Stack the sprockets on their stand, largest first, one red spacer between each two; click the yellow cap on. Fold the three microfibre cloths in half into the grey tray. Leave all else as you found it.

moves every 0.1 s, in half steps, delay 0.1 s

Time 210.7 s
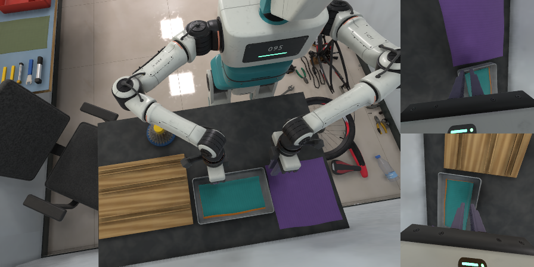C572 R509711273507597477483524596020e439651329 L563711282501597475516476404017e623629338

R576506488508500502500 L574504486510500502500
R578506487508500502500 L578506487510500502500
R580504485508500502500e577490462 L578504487508500502500
R580504487508500502500 L578504487508500500500
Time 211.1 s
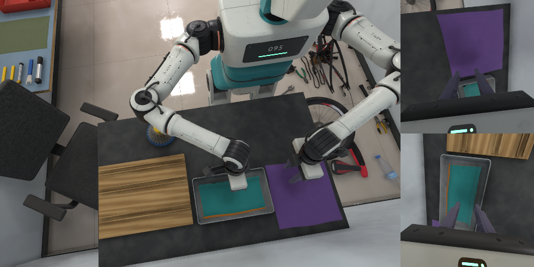C572 R527712269506599484483516597045e458649317 L581712279499598483516483403045e636633341

R580502487508500502500 L578504485510500500500
R580504487508500500500 L578504485510500502500
R580504485508500500500 L578504485508500502500e527512509
R580504487508500502500 L578504487508500502500e521508508
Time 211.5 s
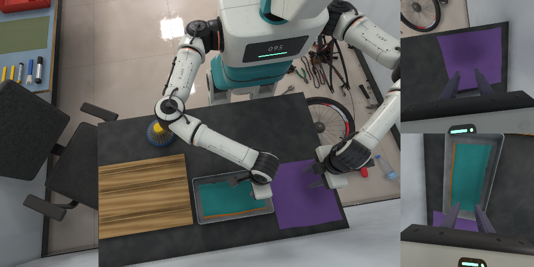C572 R545713266505600491483509598045e478649311 L598713275498599490516490402045e643636343

R580504487508500502500 L578504487508500500500
R578506485508500502500 L578508485508498500500
R576512484508500502500 L576512484508498502500
R567530489506500501500 L568528487508500502500
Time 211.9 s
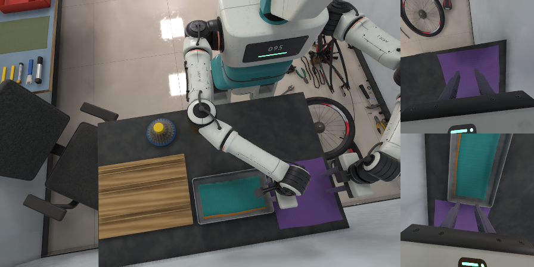C572 R562715263503600499483502599045e501651311 L615715272497600496517497402045e646640343

R555548490502500498500 L553546490506500499500
R530556492500500498500 L529556495
R511556494 L511556496
R502550498 L502548498500500500500
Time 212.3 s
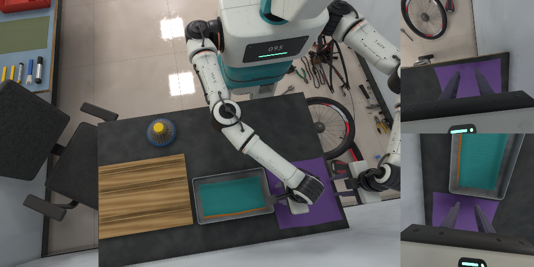C572 R569724262503600501483500599045e513655313 L623724271497600499517500401045e646645342

R500540500 L498540500
R500528498 L498528500
R500520498 L500518500
R500510500 L500510500
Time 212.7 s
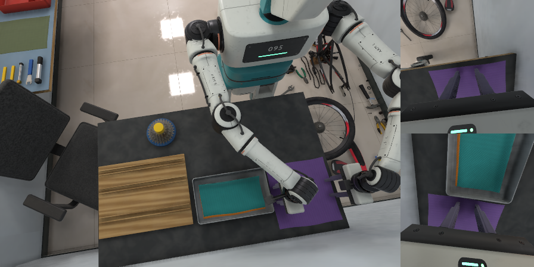C572 R569733261504600500483500599045e514661313 L623732270497600500517500401045e646650341

hold
hold
hold
hold
R500504498 L500502500
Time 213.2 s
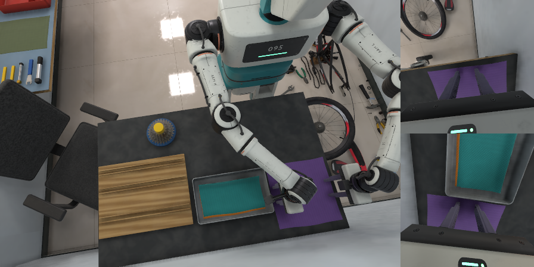C572 R569733262504600500483500599045e513661313 L623733270497600500517500401045e646650341

R501510496 L500508500
R503514496 L500512500
R502512498 L500512498
R500510500 L500510500
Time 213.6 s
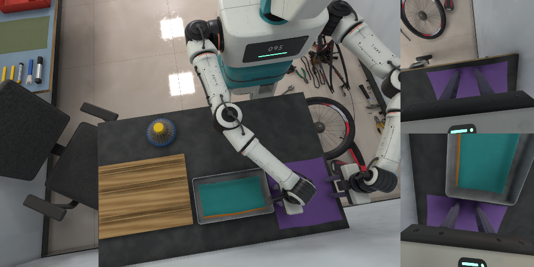C572 R570735261504600500483500599045e515662314 L623735270497600500517500401045e645652341

R500510500 L500510500
hold
hold
R500508500
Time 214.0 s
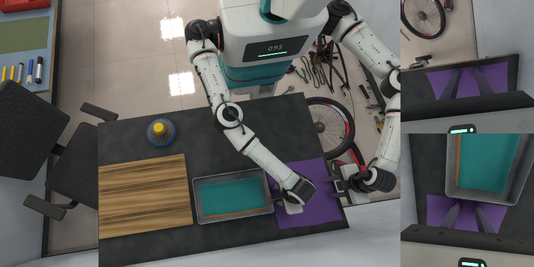C572 R570735261504600500483501599045e515662314 L623735270497600499517500401045e645652341

hold
hold
hold
R500508500502500500494 L500510500500500500494
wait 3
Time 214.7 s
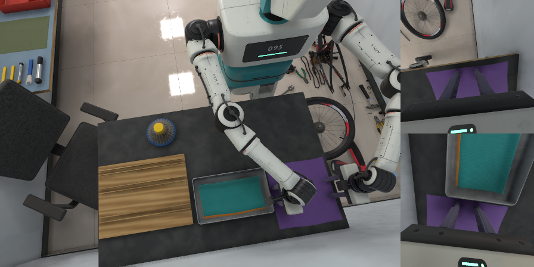C572 R570735261503600500483500599045e516662314 L623735270497600499517500401041e645652341

L500508500
hold
R500510502500500500495 L500510500500500500495
hold
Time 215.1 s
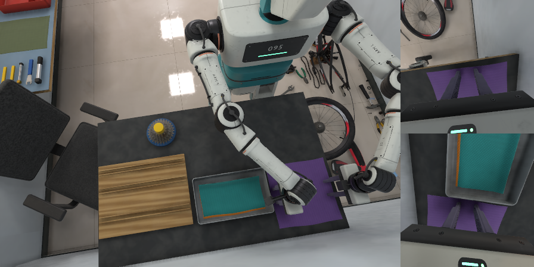C572 R570735261503600500483501599036e515662314 L623735270497600499517500401036e645652341

R498508500
hold
R500508500502502500495 L502510500500500502494
hold
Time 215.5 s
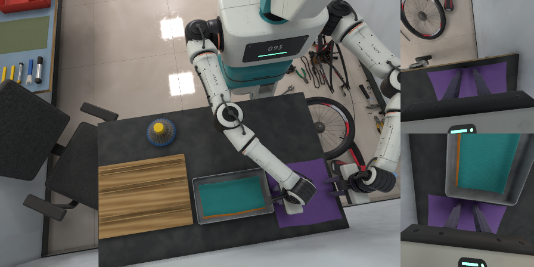C572 R570735261503600500484500599031e516662314 L623735270497600499517499401030e645652341

R500510500 L502508500
hold
R498508500500500500494 L500510500502500500495
hold
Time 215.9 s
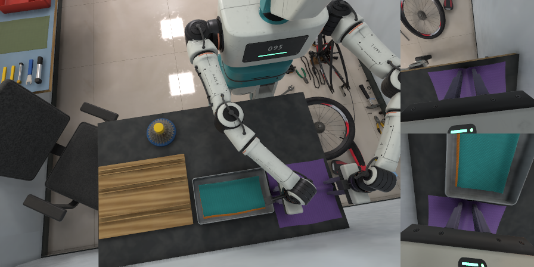C572 R570735261503600500484501599025e515662314 L623735270496600499517500401026e645652341

hold
hold
R500510500502500500495 L502510500500500500494
hold
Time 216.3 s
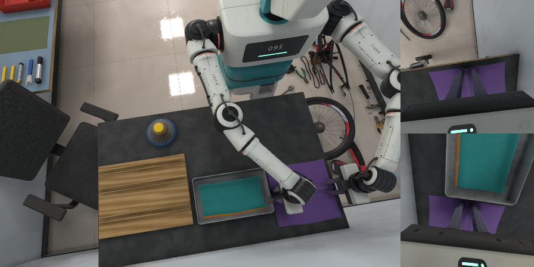C572 R570735261503600500484501599021e515662314 L623735270497600499517500401020e645652341

R500508500
hold
R498508500500500500494 L500510500500500500495
hold
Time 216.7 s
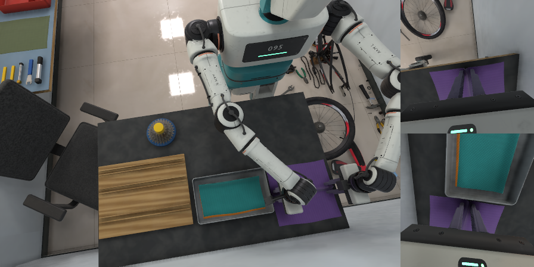C572 R570735261503600500484501599015e515662314 L623735270497600499517499401016e645652341

hold
hold
R500508500502500500492 L502510500502500500492
R500508500502500500492 L502510500502500500492
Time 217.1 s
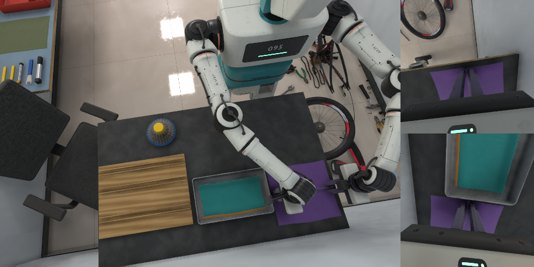C572 R570735261503600500484500599005e515662314 L623735270497600499517500401006e645652341

R500508498500500500495 L500510500500500500495
hold
hold
hold
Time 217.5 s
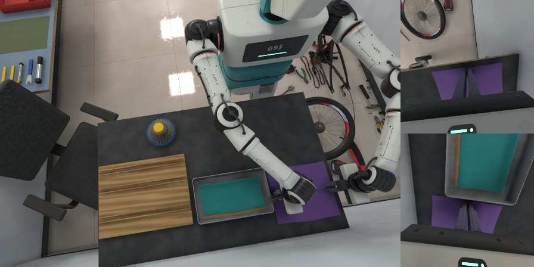C572 R570735261503600500484501599003e515662314 L623735270497600499517499401002e645652341

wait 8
R500506498 L502506500
R500500500 L502502500
R500494500 L500494500
R498486498 L500486500
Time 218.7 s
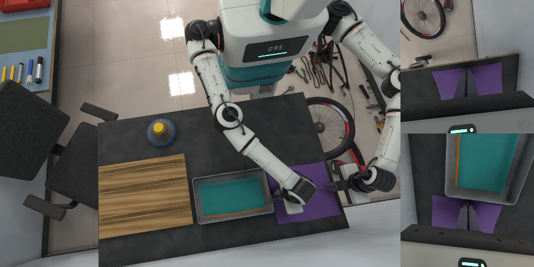C572 R570735261503600500484501599002e515662314 L623735270497600499517500401002e646651341

R498476500 L500478500498500500500
R500470500498500500500 L500472500
R500468500 L500468500
R498466500498500500500 L500464500498500500500
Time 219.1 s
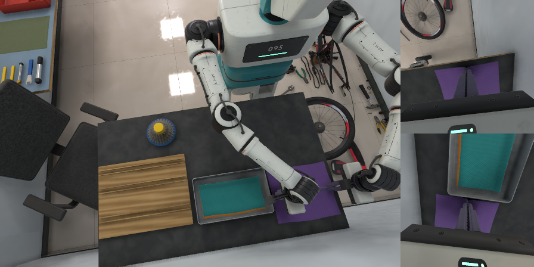C572 R570729261504600499483502599002e513659313 L623729270497600498517499401002e647648342

R498460500 L502458500
R500454502498500500500 L502454500
R500450500 L502450500498500500500
R500446500498500500500 L500448500
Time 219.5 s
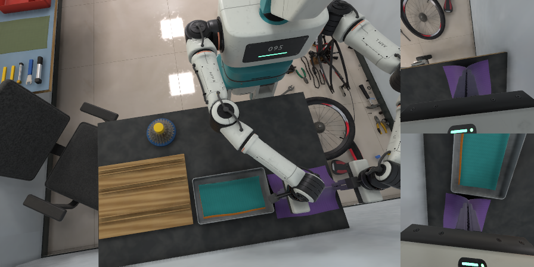C572 R570720261504600498484503599002e511655313 L623720270497600497517497401002e648645343

R500442500498500500500 L500444498496500499500
R498442500496500501500 L500442500
R498442500 L500440500498500500500
R498442500498500500500 L500440500498500500500
